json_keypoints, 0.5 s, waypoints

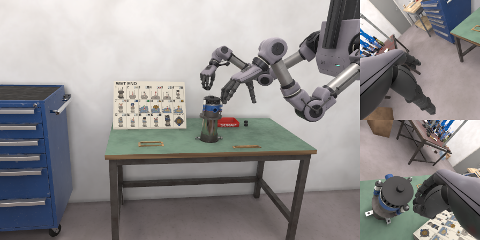R 585 -409 322, 0 0 -100, 71 71 0, 17, tips 14 31 124, 22 62 125, 5 64 125, -12 42 56, -28 39 51. L 587 285 411, 0 0 -100, -100 0 0, 96, tips 15 12 123, 26 -105 124, 5 -106 125, -16 -106 122, -40 -102 103. Base. Camera 886 1313 653, -7 -95 -30, -100 6 4
{"right": {"points": [585.2, -408.9, 442.4, 572.0, -422.3, 322.4, 598.5, -396.0, 322.4], "thumb": [14.3, 30.8, 123.9], "index": [21.8, 62.0, 125.4], "middle": [5.0, 64.2, 125.0], "ring": [-11.7, 42.0, 56.4], "little": [-27.6, 39.5, 51.5]}, "left": {"points": [587.5, 284.8, 530.8, 529.2, 284.8, 411.0, 645.2, 284.8, 410.7], "thumb": [15.0, 12.0, 123.1], "index": [25.9, -105.5, 124.4], "middle": [5.0, -106.2, 125.3], "ring": [-16.1, -106.3, 121.7], "little": [-39.7, -102.0, 103.2]}, "base": [0.0, 0.0, 0.000]}

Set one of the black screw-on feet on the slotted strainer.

{"right": {"points": [587.1, -407.8, 443.1, 578.7, -416.0, 323.0, 595.6, -399.4, 323.1], "thumb": [17.9, 57.9, 113.2], "index": [20.9, 48.3, 120.5], "middle": [5.0, 51.6, 119.4], "ring": [-11.4, 41.2, 56.9], "little": [-27.3, 39.1, 52.2]}, "left": {"points": [589.7, 284.9, 532.9, 531.7, 284.8, 412.9, 647.7, 284.8, 412.9], "index": [25.9, -105.4, 124.4]}, "base": [-14.0, -1.2, 0.000]}
